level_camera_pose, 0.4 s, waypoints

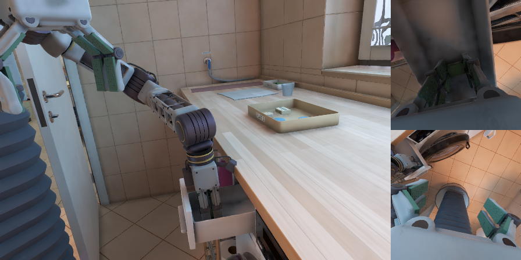R -163 41 298, 0 100 0, -59 0 -81, 112. L 0 390 525, 7 100 2, 16 1 -99, 36. Camera 1155, -3 31 95, 100 10 0
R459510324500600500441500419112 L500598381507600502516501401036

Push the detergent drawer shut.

L500600381508600502516501401047
